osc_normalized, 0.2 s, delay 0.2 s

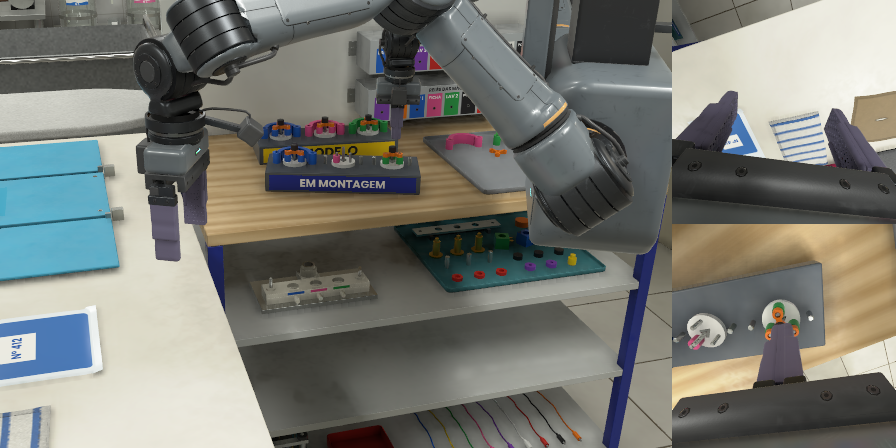R 357 -546 127, 0 0 -100, -99 -16 0, 0. L 529 414 306, 0 0 -100, 0 100 0, 94. Base. Camera 191 1344 770, 14 -90 -42, -99 -17 2

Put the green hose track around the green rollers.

[-0.183, -0.239, -0.032, 0.003, 0.001, 0.056, 0.17, 0.000, 0.000, 0.000, 0.000, 0.000, 0.000, -1.00, 0.000, 0.000, 0.000]
